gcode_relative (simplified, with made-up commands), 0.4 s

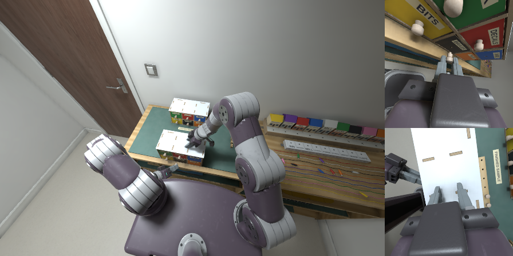R 392 120 176, 0 51 -86, 100 0 0, 40. L 270 182 53, 71 -50 -50, 0 -71 70, 16. Base. Camera 11 17 869, 58 12 -81, 20 -98 0

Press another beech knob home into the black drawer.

T1 G91 G1 X0.4 Y0.0 Z-0.4 A0.0 B0.0 C0.0 S40.1
T2 G91 G1 X15.8 Y-16.9 Z-11.0 A0.0 B0.0 C0.0 S0.0
